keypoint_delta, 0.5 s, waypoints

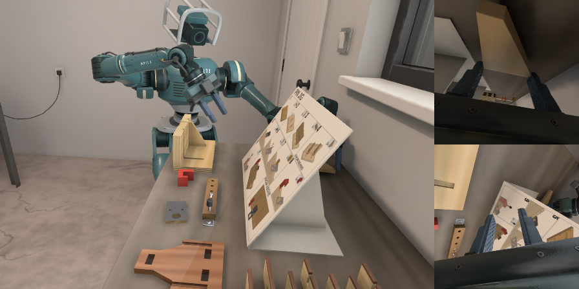R 15 235 843, 56 82 -4, 68 -44 58, 36. L 356 368 782, -12 75 -65, 98 0 -18, 69. Base. Camera 1240, 2 37 93, 100 -5 0

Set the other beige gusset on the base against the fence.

R500499501 L433460591490448460538512496 B500500500
